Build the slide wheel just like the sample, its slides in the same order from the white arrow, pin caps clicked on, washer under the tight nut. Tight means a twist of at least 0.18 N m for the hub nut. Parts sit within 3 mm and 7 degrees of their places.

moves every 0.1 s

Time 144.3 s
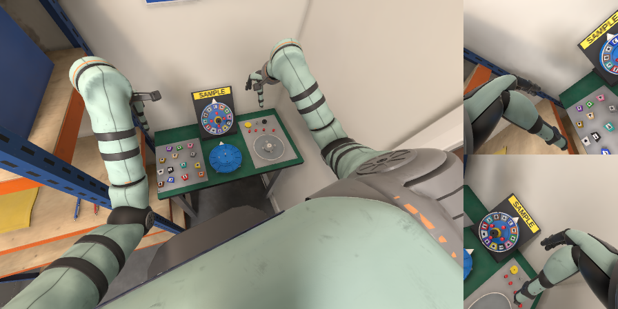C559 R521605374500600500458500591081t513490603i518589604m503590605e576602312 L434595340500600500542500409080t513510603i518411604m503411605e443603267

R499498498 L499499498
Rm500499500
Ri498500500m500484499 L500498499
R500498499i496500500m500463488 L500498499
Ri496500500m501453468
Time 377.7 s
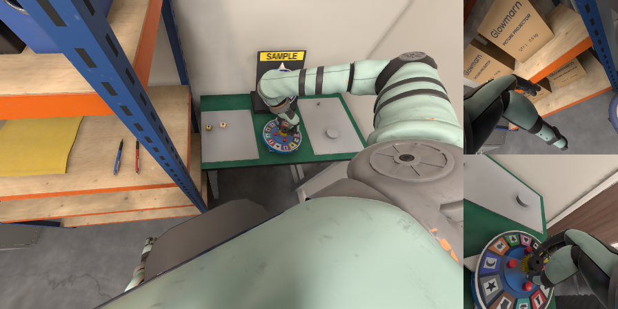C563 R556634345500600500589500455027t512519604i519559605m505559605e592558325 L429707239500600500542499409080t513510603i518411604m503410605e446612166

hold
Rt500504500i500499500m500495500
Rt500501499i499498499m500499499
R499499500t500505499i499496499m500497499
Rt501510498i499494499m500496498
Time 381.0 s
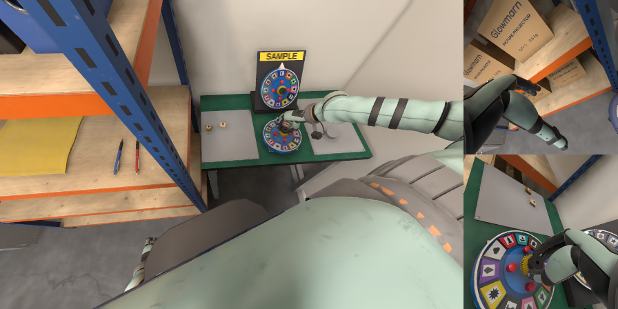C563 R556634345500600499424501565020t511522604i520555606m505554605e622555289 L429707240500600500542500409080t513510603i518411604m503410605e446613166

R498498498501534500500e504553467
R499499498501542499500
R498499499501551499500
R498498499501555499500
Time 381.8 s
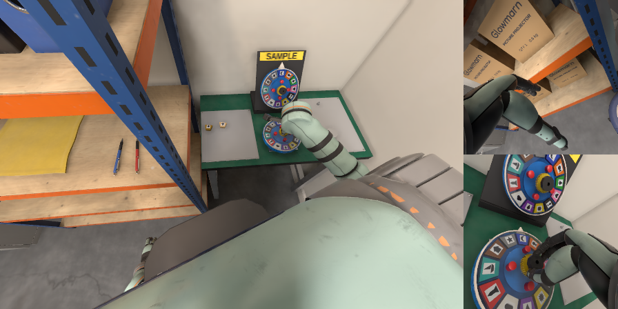C563 R556634345498600500561501579020t512523604i520556606m505554605e597609276 L429707240500600500542500409080t513510603i518411604m503410605e446612166

R496498500500515498500
hold
hold
hold
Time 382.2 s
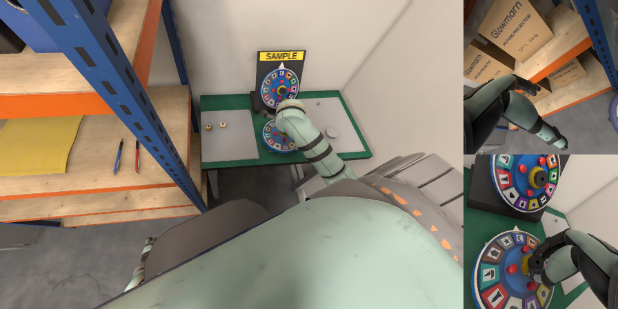C563 R556634345500600500567500574020t512523604i520556606m505555605e589614275 L429707240500600500542500409080t513510603i518411604m503410605e446612166

R498498500500498499500t504509498
R498498500500496499500t502504499i500497499m500499499
R498498500500489500500t500499500i500501500m500501500
R499498500500478500500i500501500m500501500
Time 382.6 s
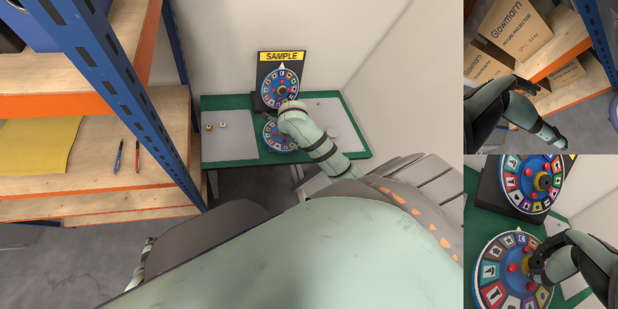C563 R556634345500600500557500582022t511522604i520557606m504556605e593611276 L429707240500600500542500409080t513510603i518411604m503410605e446612166

R499498500500463499500t500498500i500502500m500502500
R499498500499451500500t500498500i500502500m500502500
R499498499499445500500t500498500m500502500
R499497499500444500500
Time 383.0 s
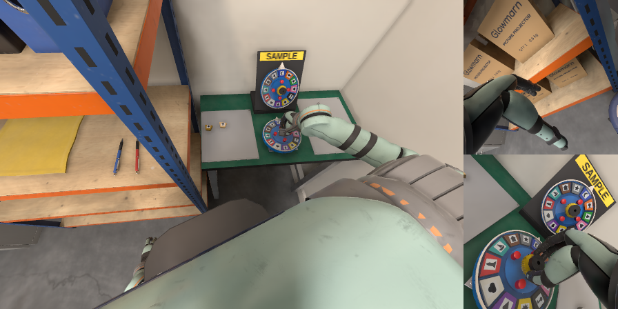C563 R556634345501600499498501600026t512520604i520559606m504558605e616587277 L429707240500600500542500409080t513510603i518411604m503410605e446612166

R499498499500444501500
R498499499499445501500t500501500
R498498499500454501500t500501500e501430536
R500498501500464501500
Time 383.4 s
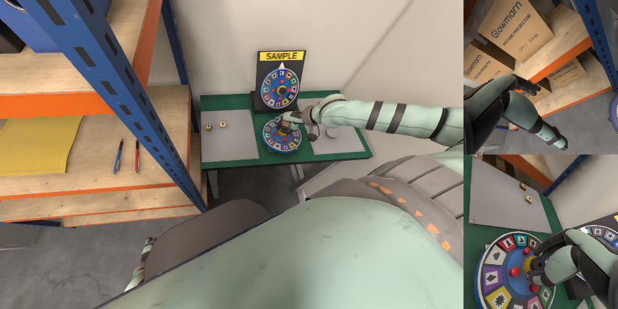C563 R555634344501600500423501564027t512520604i520560606m504559605e623557288 L429707240500600500542500409080t513510603i518411604m503410605e446612166

R502498502500468500500e494480517
R502498502500462500500e498520501
R500498499499452501500
R498497498499446501500i500501500
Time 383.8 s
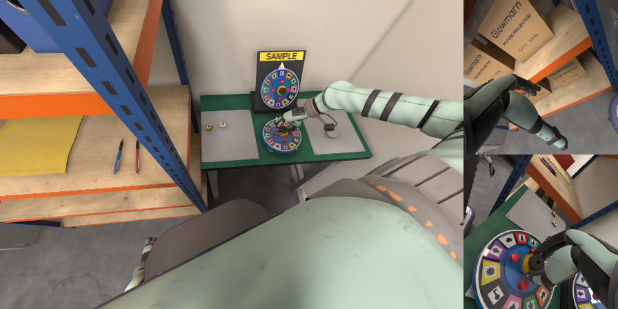C563 R556634345501600500400501505027t512520604i520560606m504559605e620560293 L429707240500600500542500409080t513510603i518411604m503410605e446612166

R498498499499444500500t500499500m501501500
R498499500499444500500
R498498500499444499500t501499500
R499498499500444499500i500499499
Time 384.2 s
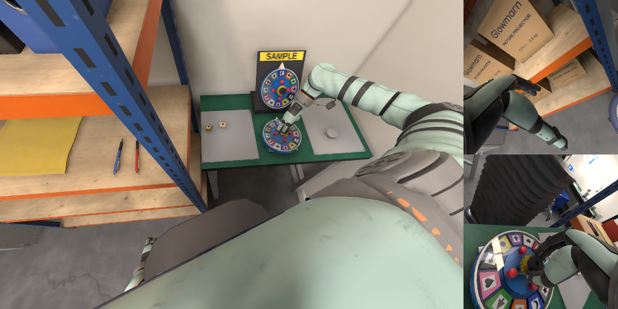C564 R556634345499600500430499428029t512519604i520560606m505560605e610570304 L429707239500600500542499409080t513510603i518411604m503410605e446612166

R499498499500444499500
R499498499500444498500
R500498500501445498500
R500498500501459498500
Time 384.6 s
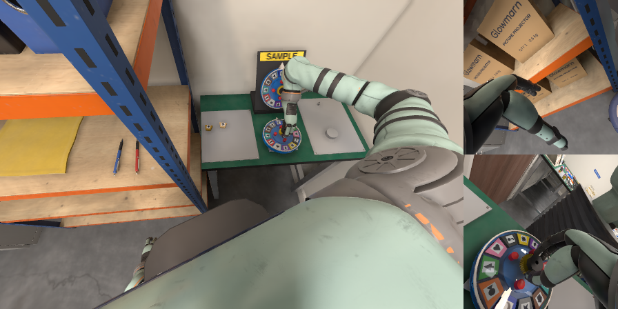C563 R556634345499600500504500400028t513519604i520559605m505560605e599572315 L429707239500600500542499409080t513510603i518411604m503410605e446612166

R500498500500481498500
hold
hold
hold
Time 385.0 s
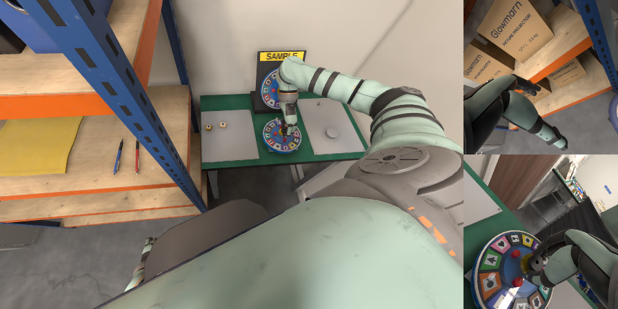C563 R556634345500600500513500401028t513519604i520559605m505560605e597572317 L429707240500600500542500409080t513510603i518411604m503410605e446612166

Ri500501500
Rt500504500i500496500m500495500
Ri500496500
Rt500504500m500495500
Rt500503500i500501500m500499500
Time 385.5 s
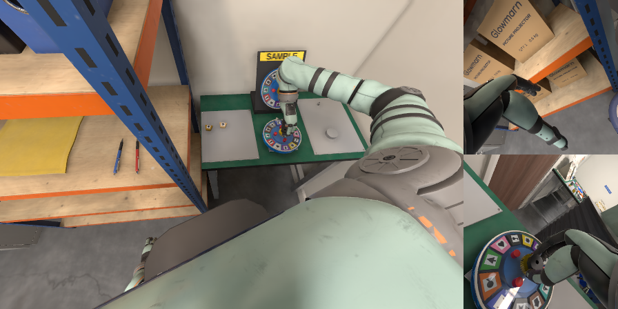C563 R556634345500600500513500401022t513522604i520558605m505556606e597572317 L429707240500600500542500409080t513510603i518411604m503410605e446612166

Ri500499500m500499500
Rt501506499i500497500m500497499
Rt501508498i499496499m500495498
Rt501506498m500496498
R500499499501508500500t500507498i499496499m500495498
R500498499501520500500
R500498499500534500500t501508499
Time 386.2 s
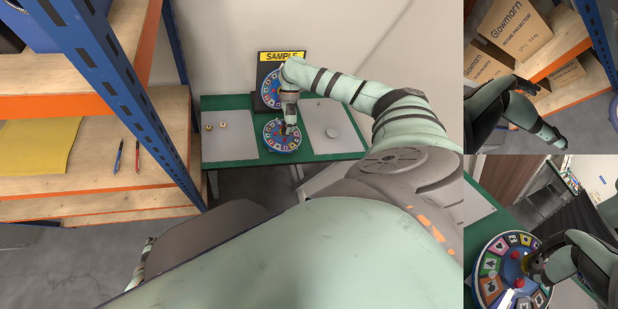C563 R556634345501600500499500400021t512523604i520556605m506555605e599572316 L429707240500600500542500409080t513510603i518411604m503410605e446612166

R500499498500545500500
R500498498500551500500t502509498i500496499
R500498499500553501500t502510497i500496499
R499499499501553501500t502511497m499495499
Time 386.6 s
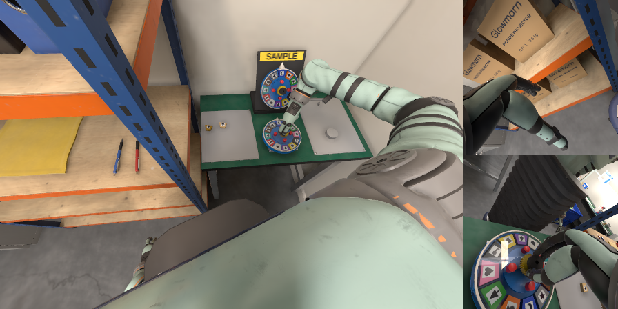C563 R556634345501600499431500428020t512522604i520556605m506555605e608570307 L429707239500600500542500409080t513510603i518411604m503410605e446612166

R499498498501552500500i499495499
R499498498501553500500e525478471
R499499499501553501500
R499498499501547501500
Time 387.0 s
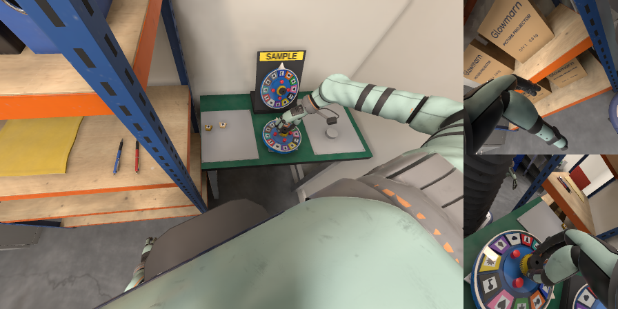C563 R556634345501600500400501501020t512522604i520555605m505554605e618561295 L429707240500600500542500409080t513510603i518411604m503410605e446612166

R499498499501540501500
R499499499501535500500
R498499498500532500500
R497499497500530501500e506506488
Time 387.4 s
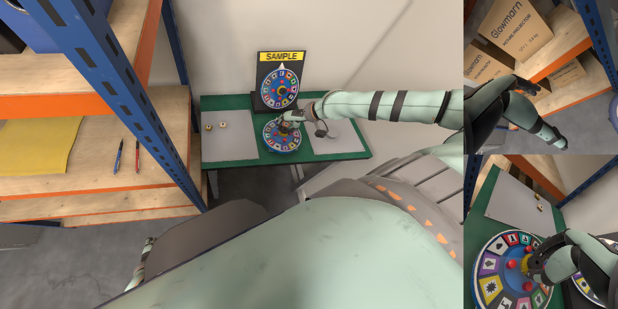C563 R556634345502600500416502554020t512522604i520555605m505554605e620549294 L429707240500600500542500409080t513510603i518411604m503410605e446612166

R497499498500530501500e511538472
R499499499501529501500t505512497i500497499
R499498499502520500500
hold
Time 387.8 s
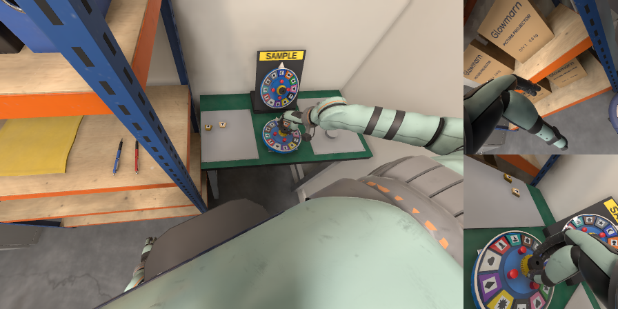C563 R556634345500600500443500582020t511522604i520555605m505554605e623563284 L429707240500600500542500409080t513510603i518411604m503410605e445612166

hold
R499499500
hold
hold
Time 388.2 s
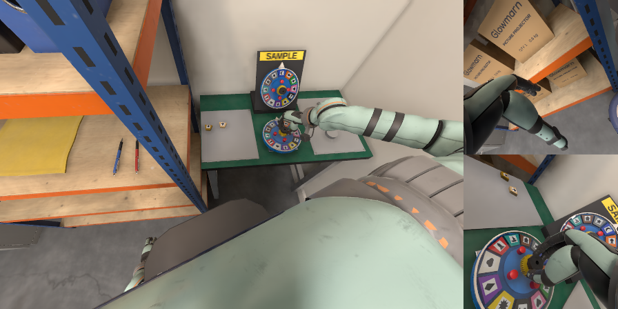C563 R556634345500600500443500582020t512522604i520555605m505554605e623564283 L429707240500600500542500409080t513510603i518411604m503410605e446612166

R498499499500499500500t504509498m500496498
R498499499500497500500t501503500i500499500m500499500
R498499499499489500500t500499500i500501500m500501500
R498499498499480500500t500499500
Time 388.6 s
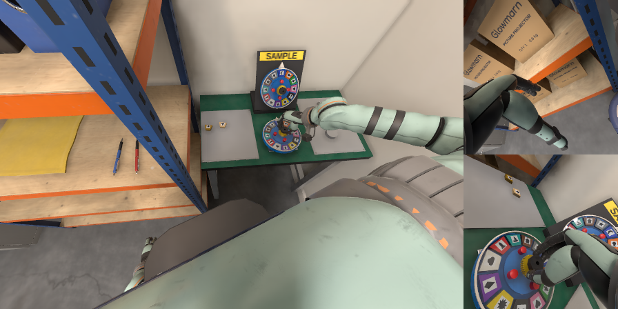C563 R556634345500600500437500578022t511521604i520556605m505555605e623560285 L429707240500600500542500409080t513510603i518411604m503410605e446612166

R497499498500474500500t500499500i500502500m500502500
R499499500500471499500t500499500i500503500m500502500
R502499501500470499500i500502500e494492513
R502499501500464499500t500499499m500502500
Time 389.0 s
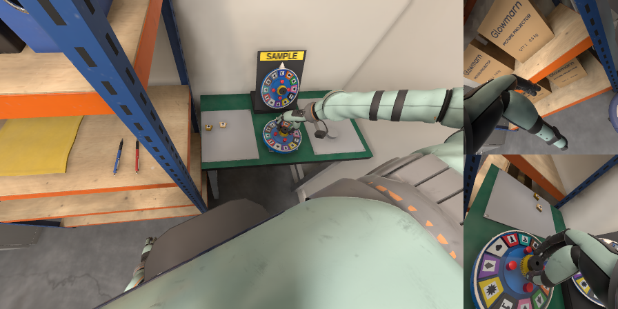C563 R556634345501600500411501545026t511519604i520558605m505557605e620549294 L429707240500600500542500409080t513510603i518411604m503410605e446612166

R499498499499455500500
R498497499499449501500t501500500m500502500
R498498499499447501500
R498498499499447500500i500501500m501501500
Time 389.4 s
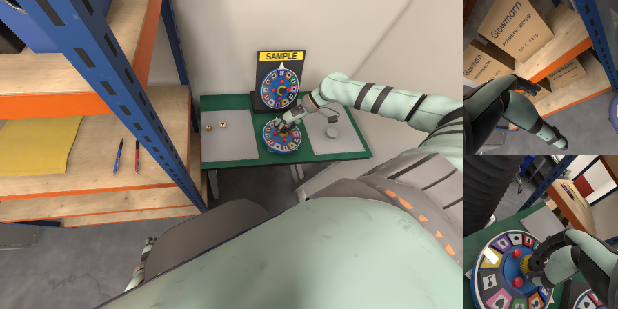C563 R556634345500600500404500473028t512519604i520558605m504559605e616564299 L429707240500600500542500409080t513510603i518411604m503410605e446612166

R499498500500447499500
R499498500500447499500
R499499499500447498500
R500499499500447498500
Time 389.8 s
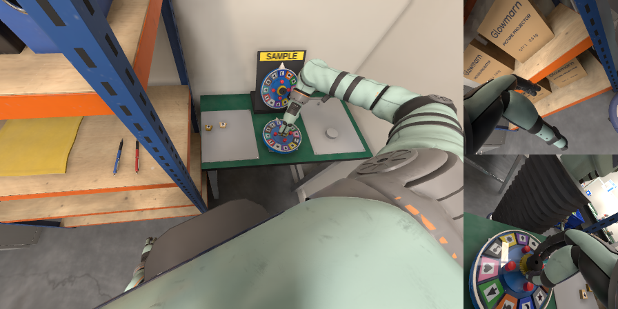C563 R556634344499600500453500412028t512519604i520559605m505559605e605571311 L429707239500600500542499409080t513510603i518411604m503410605e446612166

R500498499500447498500
R500498500500461498500
R500498500500483498500
R500498499501496499500
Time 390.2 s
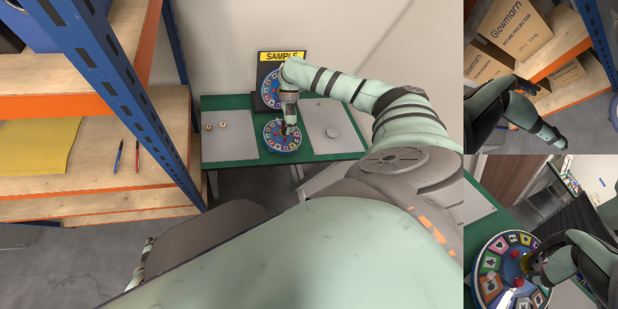C563 R556634345500600499506499400028t512519604i520559605m505559605e598571317 L429707239500600500542499409080t513510603i518411604m503410605e446612166

hold
Rm500499500
Rt500505500i500496500m500495500
hold
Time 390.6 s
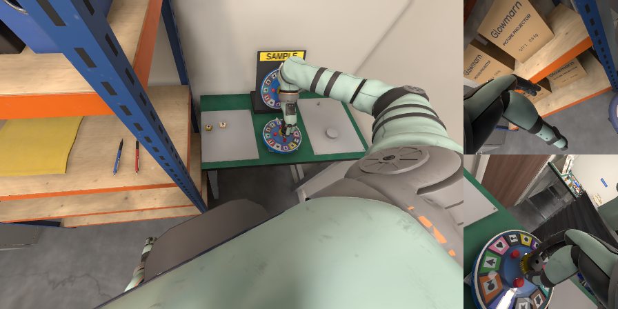C563 R556634345500600500506500400026t512520604i520559605m505558605e598571317 L429707240500600500542500409080t513510603i518411604m503410605e446612166

Ri500496500m500495500
Rt501500500i499500500m500499500
Rt501504499i499498500m500498499
Rt501508498i499496499m500496498
Rt501511498i500495499m500495498
hold
R500498499500508500500i500494499m500494498
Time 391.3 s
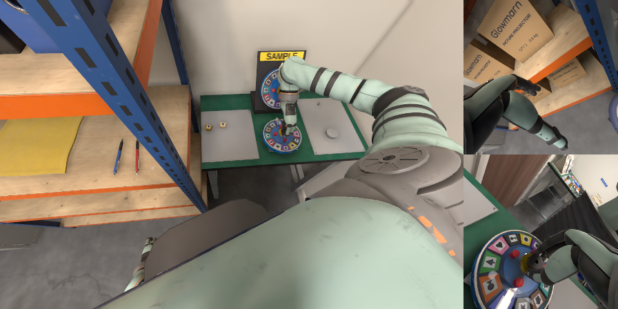C563 R556634345500600500506500400020t513523604i520557605m506555605e598571317 L429707240500600500542500409080t513510603i518411604m503410605e446612166

R500498499500520500500t500510497
R500498499500533500500
R500499498500544500500t502510497
R500499498501549500500
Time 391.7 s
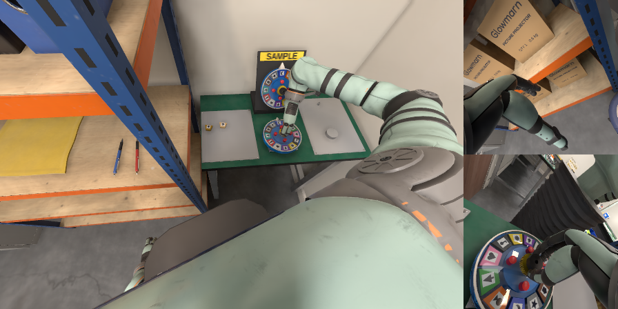C564 R556634344501600500460500409019t510523604i521555605m506554605e603570312 L429707239500600500542499409080t513510603i518411604m503410605e446612166

R500498499501550500500
R500498498500551501500
R500498498501551501500t505511498m499496499
R500498498501537501500
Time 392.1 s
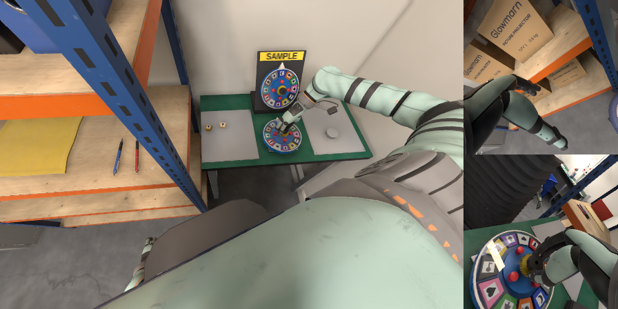C564 R556634345501600500411501454019t509522604i521555605m506553605e614565300 L429707239500600500542500409080t513510603i518411604m503410605e446612166

R499498498500516501500t507511498
R499498498500504501500
hold
Rt508511497
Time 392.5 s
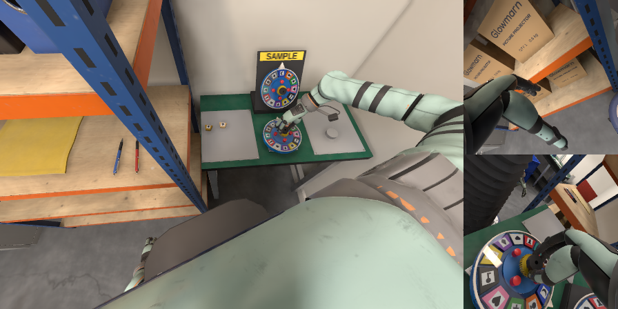C564 R556634345500600500403500477019t509523604i521555605m505554605e616564298 L429707239500600500542499409080t513510603i518411604m503410605e446612166

R499499498t508519494i498492497m500492497
Rt509526490i497489496m500489495
R499499498500504500500t509526490i497488496
R499499497500509500500t509527489i498487496m499488495
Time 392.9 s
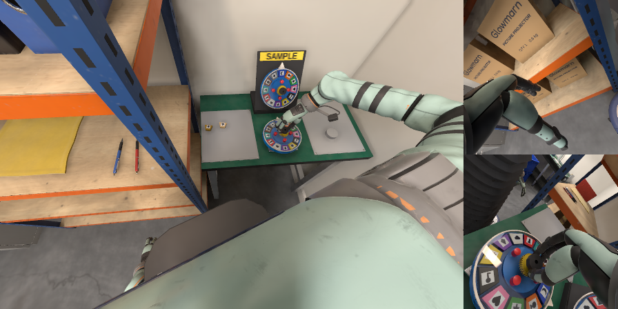C564 R556634345500600500402500479018t511524604i520555605m506553605e616563297 L429707239500600500542499409080t513510603i518411604m503410605e446612166

R499500497500517500500
R499501497500526500500
R499500497500530500500
R499500497500531500500
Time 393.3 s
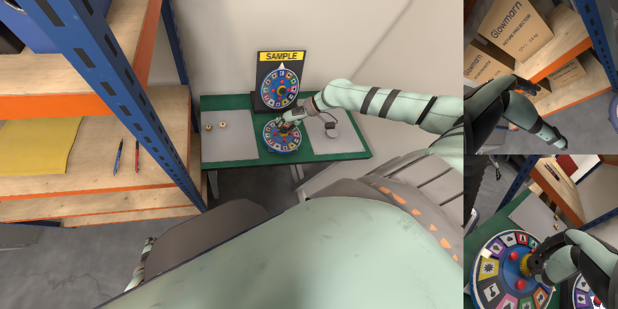C563 R556634345500600500401500514017t509524604i521554605m505553605e620558294 L429707240500600500542500409080t513510603i518411604m503410605e446612166

R499501497500531499500
R499501497500531500500t512527489
R498501496500530501500e503493495
R497501496499530501500t515528489e508521482
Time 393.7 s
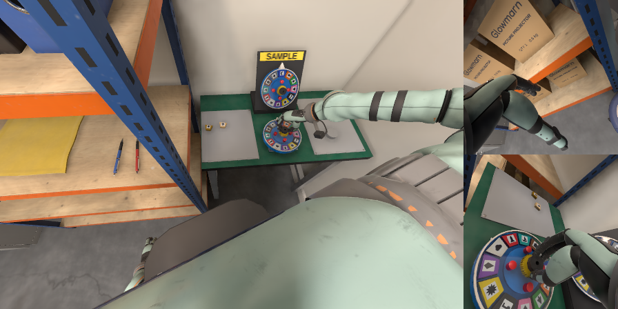C563 R556634345501600500418500557017t505524603i521553605m505553605e621549293 L429707240500600500542500409080t513510603i518411604m503410605e446612166

R498501497500532500500
R499500498501533500500t511526490m499487494
R499500498501526500500
R498500498500513499500
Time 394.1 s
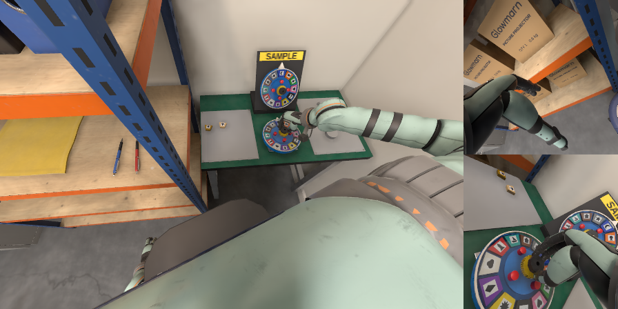C563 R556634345500600500450500586014t501526602i521552605m504553605e623565283 L429707240500600500542500409080t513510603i518411604m503410605e446612166

Rt515523492i497489496
R499500499500501500500
hold
hold
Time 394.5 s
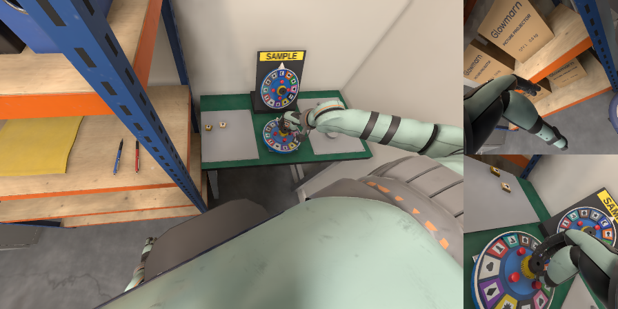C563 R556634345500600501452499588013t500527602i521552605m504553605e623566283 L429707240500600500542500409080t513510603i518411604m503410605e446612166

Rt508512497i498494498m501493497
Rt499500500i500499500m500499500
Rt500499500i500501500m500501500
Rt500499500i500502500m499501500
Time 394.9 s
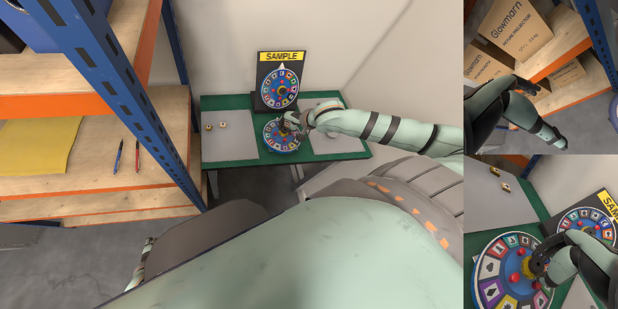C563 R556634345500600501452499588016t499525602i521553605m504554605e623566283 L429707240500600500542500409080t513510603i518411604m503410605e446612166

Rt501499500i500503500m500502500
Rt501498500i500503500m500503500
Rt507491501i500509500m501509500
R499499499t511490502i499508501m501511501
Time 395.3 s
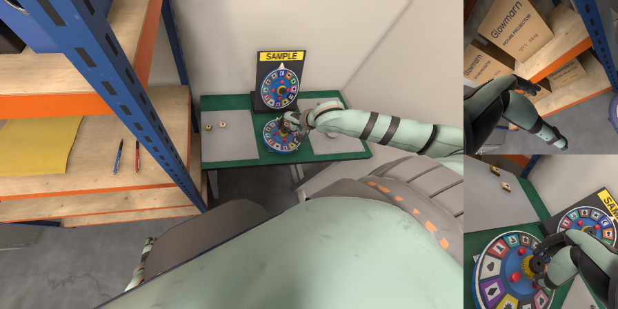C563 R556635345500600500452500588023t500522602i521557605m504557604e623566283 L429707240500600500542500409080t513510603i518411604m503410605e446612166

Rt511494502i499505500m502511501
Rm501502500
Ri499500500m501498500
Rt502501500
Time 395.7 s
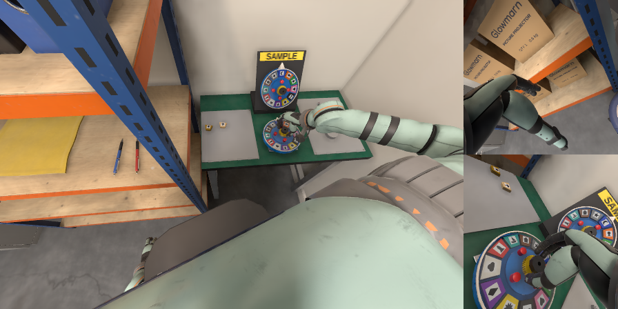C563 R556635345500600500453500588035t511515604i520562605m505564605e623567283 L429707240500600500542500409080t513510603i518411604m503410605e446612166

hold
hold
Rt501504500i500495500m500495500
hold
Rt500504500i500495500m500495500
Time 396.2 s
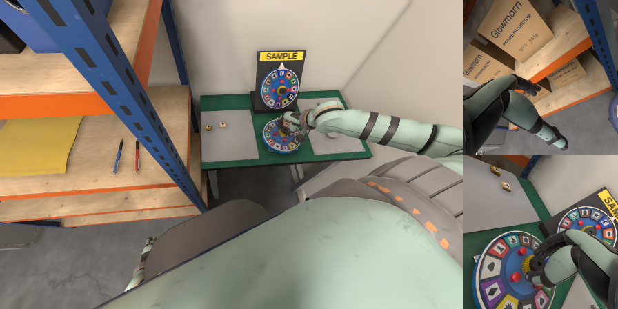C563 R556635345500600500452500588027t513519604i520558605m506559605e623567283 L429707240500600500542500409080t513510603i518411604m503410605e446612166

Rt500504500i500495500m500495500
Ri500495500m500495500
Rt500501500i500495500m500495500
Rt500504499i500498499m500498499
Rt501514496i499494498m499493497
Rt503524492i498490496m499489495
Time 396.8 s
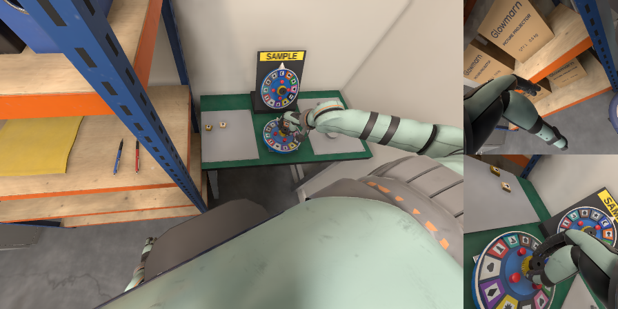C563 R556635345500600500452500588022t512521604i520554605m506557605e623567283 L429707240500600500542500409080t513510603i518411604m503410605e446612166

Rt503526491i498488496m499487495
R500499500500503500500t503526491m500486494
R500499500500509500500
R500499500500516500500
